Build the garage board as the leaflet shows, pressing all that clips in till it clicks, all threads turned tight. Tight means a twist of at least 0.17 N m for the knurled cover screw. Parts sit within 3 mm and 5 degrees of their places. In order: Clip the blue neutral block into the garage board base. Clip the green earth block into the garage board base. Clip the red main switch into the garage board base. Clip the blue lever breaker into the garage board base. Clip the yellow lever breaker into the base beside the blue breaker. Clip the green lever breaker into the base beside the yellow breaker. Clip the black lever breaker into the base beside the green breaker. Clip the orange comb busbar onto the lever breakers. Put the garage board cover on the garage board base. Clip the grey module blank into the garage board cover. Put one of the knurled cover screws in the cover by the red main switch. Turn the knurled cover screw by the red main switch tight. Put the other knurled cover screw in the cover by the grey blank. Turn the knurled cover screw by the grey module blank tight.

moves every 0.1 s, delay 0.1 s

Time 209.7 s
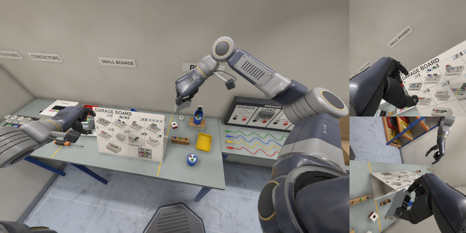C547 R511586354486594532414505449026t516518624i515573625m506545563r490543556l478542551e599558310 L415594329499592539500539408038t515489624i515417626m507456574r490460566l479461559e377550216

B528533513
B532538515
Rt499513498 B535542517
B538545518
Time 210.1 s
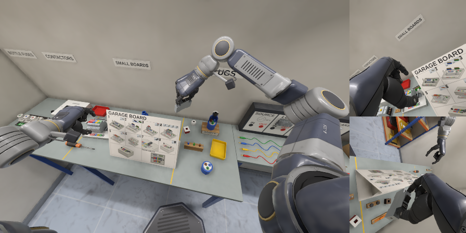C547 R512586353487594532414505449026t516518624i515573625m506545563r490543556l478542551e601558309 L415594328499592539500539408038t515489624i515417626m507456574r490460566l479461559e378549215

B540548519
B542550520
B544552521
B545554522
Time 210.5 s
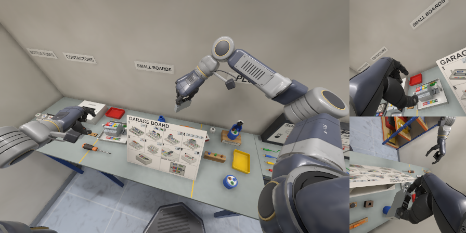C547 R512586353487594532414505449026t515518624i515573625m506545563r490543556l478542551e602558308 L416595328499592539501539408038t515489624i515417626m507456574r490460566l479461559e380549215

B546555522
B545554521
B545553521
B544552521
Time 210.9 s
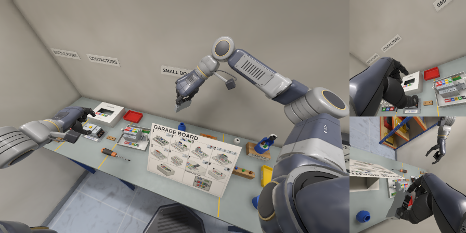C547 R512586353487594532414506449026t515518624i515573625m506545563r490543556l478542551e603558308 L416595328499592539501539408038t515489624i515417626m507456574r490460566l479461559e380549214

B542550520
B539547519
B537544518
B535541516
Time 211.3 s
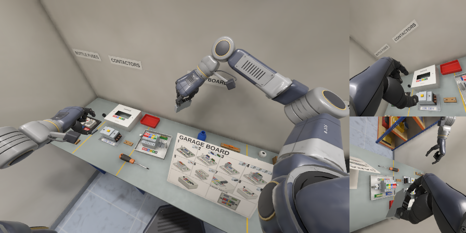C547 R512586353487594532414506449026t515518624i515573625m506545563r490543556l478542551e602557308 L416595328500592539501539408038t515489624i515417626m507456574r490460566l479461559e380549214

B531536514
B527531513
B522526511
B518521509
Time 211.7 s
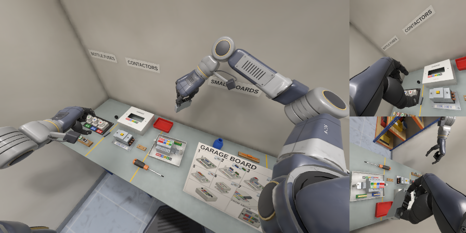C547 R512586353487594532414506449026t515518624i515573625m506545563r490543556l478542551e601557308 L416595328500592539501539408038t515489624i515417626m507456574r490460566l479461559e379549214

B513516506
B509510504
hold
hold
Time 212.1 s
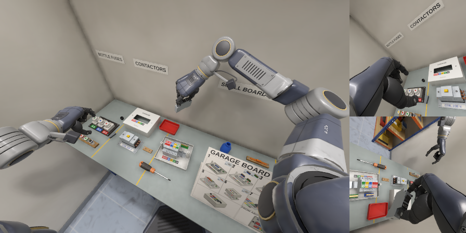C547 R512586353487594532414506449026t515518624i515573625m506545563r490543556l478542551e600558310 L416595328500592539501539408038t515489624i515417626m507456574r490460566l479461559e378549215

hold
hold
hold
hold
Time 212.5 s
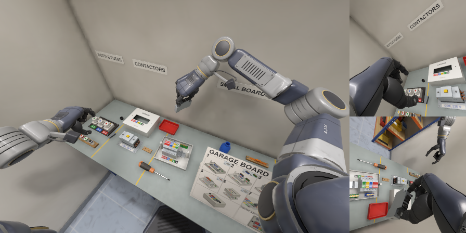C547 R512586353487594532414505449026t515518624i515573625m506545563r490543556l478542551e598558311 L415594328499592539501539408038t515489624i515417626m507456574r490460566l479461559e376549216

R499507497499497499500
R500514492497494498500
R501522489496491498500
R500529487495488497500e493513505
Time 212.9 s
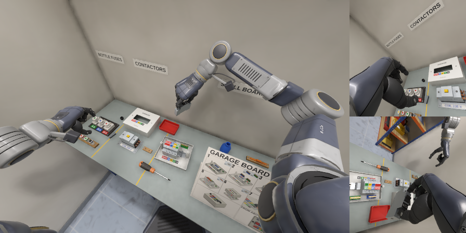C547 R512592350487595527419505442026t515518624i515573625m506545563r490543556l478542551e597561312 L416595328499592539501539408038t515489624i515417626m507456574r490460566l479461559e377549216

R499534485494485497500t502513498e489515507
R498537484493484496500e488516507
R498538484493485496500e487516507
R498537483493485496500e485518507
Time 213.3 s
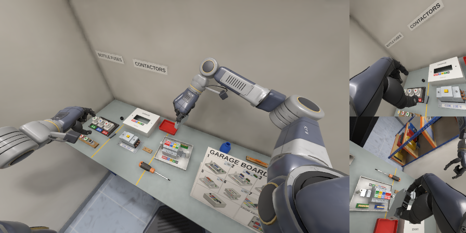C547 R511607345487598516433503426026t516518624i515573625m506545563r490543556l478542551e594566314 L416595328499592539501539408038t515489624i515417626m507456574r490460566l479461559e377549216

R499537483493484496500e482517508
R499539484494484496500e481515508
R499542485494486496500e482516506
R498544486494487496500e480519505
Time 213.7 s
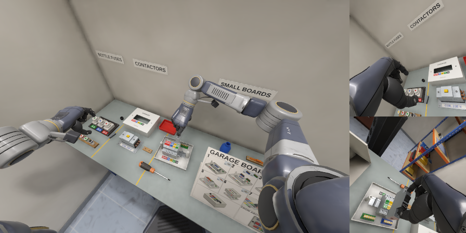C547 R510624337491600503452499412026t516518624i515573625m506545563r490543556l478542551e587573317 L416595328499592539501539408038t515489624i515417626m507456574r490460566l479461559e377549216

R499546490496490497500e483520502
R500546494498494499500e486520500
R501542496e490519498
R501537498e492517497
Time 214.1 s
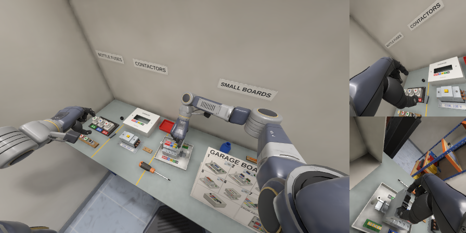C547 R510647333494600497463495407026t516518624i515573625m506545563r490543556l478542551e579584317 L416595328499592539501539408038t515489624i515417626m507456574r490460566l479461559e377549216

R501529499e493513498
R501520499
R501509499t499513498
hold
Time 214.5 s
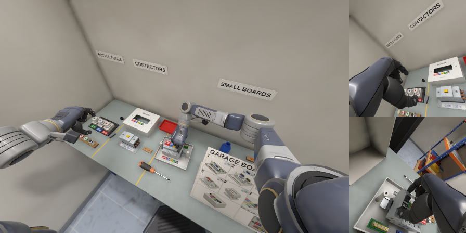C547 R510656333494600497463495407026t516518624i515573625m506545563r490543556l478542551e577589316 L416595328499592539501539408038t515489624i515417626m507456574r490460566l479461559e377549216

R501499499
R501499499
hold
hold
R500499499500500498500
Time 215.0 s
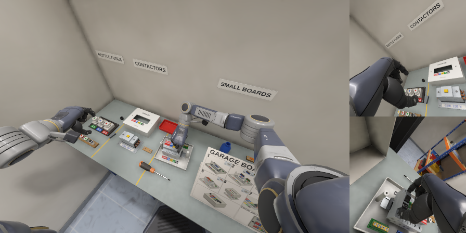C547 R510656333494600497463495407026t515518624i515573625m506545563r490543556l478542551e577589316 L416595328499592539501539408038t515489624i515417626m507456574r490460566l479461559e377549216

R499499499499500497500
R499500499
R500501500t502513498
R501503499
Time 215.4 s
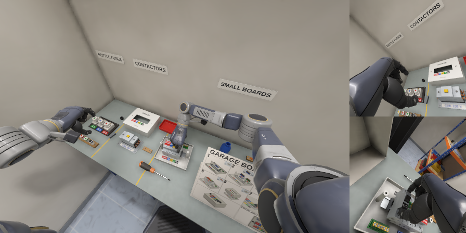C547 R509656333497600496463495407026t515518624i515573625m506545563r490543556l478542551e576588317 L416595328499592539501539408038t515489624i515417626m507456574r490460566l479461559e377549216

R501505499
R501506499
R501506499
R501506499
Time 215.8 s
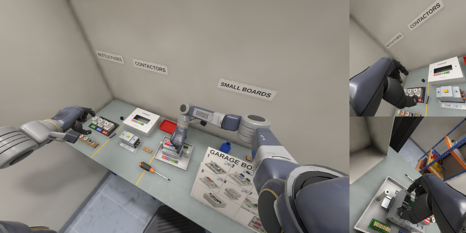C547 R509659334497600496463495407026t515518624i515573625m506545563r490543556l478542551e575589317 L416595328499592539501539408038t515489624i515417626m507456574r490460566l479461559e377549216

R501505499
R501504499
R501504499
hold
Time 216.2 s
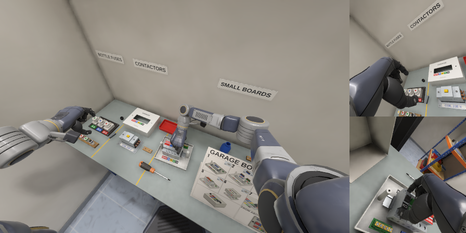C547 R509661333497600496463495407026t515518624i515573625m506545563r490543556l478542551e574591316 L416595328499592539501539408038t515489624i515417626m507456574r490460566l479461559e377549216

hold
hold
R501502499500499500500
R501503499
R502507499500499500500
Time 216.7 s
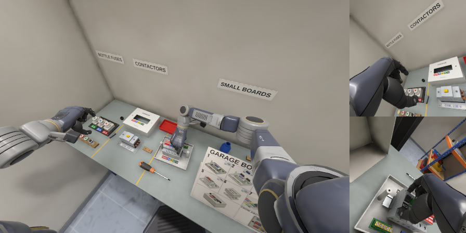C547 R509662334497600496463495407026t515518624i515573625m506545563r490543556l478542551e574591317 L416595328499592539501539408038t515489624i515417626m507456574r490460566l479461559e377549216

R502512498
R502516497
R503519497e495505499
R503522498
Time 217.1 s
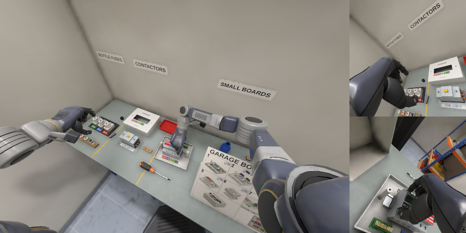C547 R509663335497600497464496407026t515518624i515573625m506545563r490543556l478542551e573591318 L416595329499592539501539408038t515489624i515417626m507456574r490460566l479461559e377550217

R503524498
hold
R503523498
R503516499
